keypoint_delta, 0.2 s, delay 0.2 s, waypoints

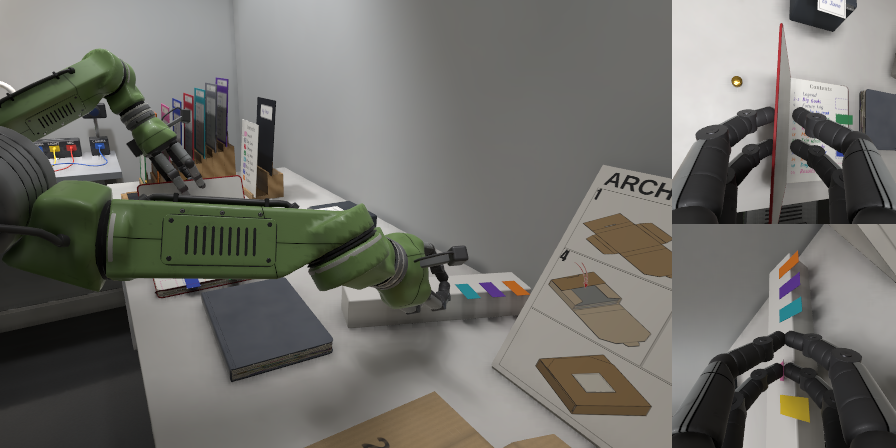R 145 296 556, 54 51 67, 11 75 -66, 0, tips 18 -5 146, 18 8 146, -18 6 147, -18 -8 147. L -293 242 846, 53 85 2, 47 -27 -84, 15, tips 18 15 147, 18 -15 146, -18 -15 146, -18 15 146. Base. Camera 379, 1 35 94, 100 -2 0

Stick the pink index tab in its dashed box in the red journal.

R465463515496510498500513489t500504498i500496498m500495498r500505498 L499500501503499495499501503t500500500i500501500m500500500r500500500 B500500500
